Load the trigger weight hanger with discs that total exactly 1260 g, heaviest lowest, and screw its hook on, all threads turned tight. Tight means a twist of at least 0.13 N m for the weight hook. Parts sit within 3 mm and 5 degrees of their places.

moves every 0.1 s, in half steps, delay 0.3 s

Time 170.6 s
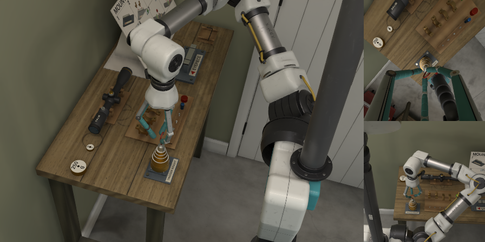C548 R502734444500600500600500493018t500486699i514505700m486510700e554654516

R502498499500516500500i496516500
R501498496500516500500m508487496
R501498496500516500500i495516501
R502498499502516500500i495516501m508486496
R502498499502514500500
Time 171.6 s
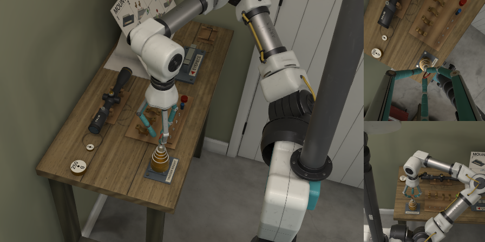C548 R502734445500600500597500475018t500486699i513506700m486509700e554653516

Rm511484495
R503498497500500500500t500497500i497519500m508485495
R501498496500492500500t500491500i503522499m503488495
R501498494500482500500t500486500i509526499m496492495
R503498495500470500500i511527499m494493496e503506505
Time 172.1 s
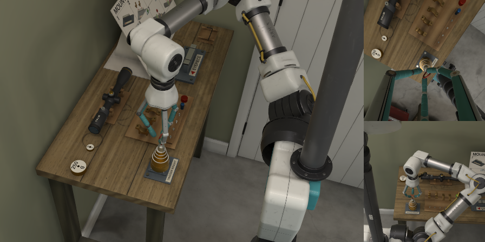C548 R502734445500600500597500474018t500486699i513507700m486509700e554653516

R503498495500460500500i512520500m494501499
R501498494500454502500i507501500m493511503
R501498494500452500500i501487501m495512503
R501498494500454500500i498483501m497509502
R503494495500462500500i498486500m498504501
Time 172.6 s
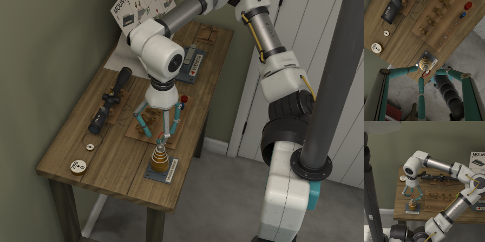C548 R502734444500600500599500488047t500471699i524533698m480502696e554653516

R501476496500474500500i499493500
R501452496500486502500i500497500e518488502
R494430499501496511500
R488420497503500521500
R482428498504500534500
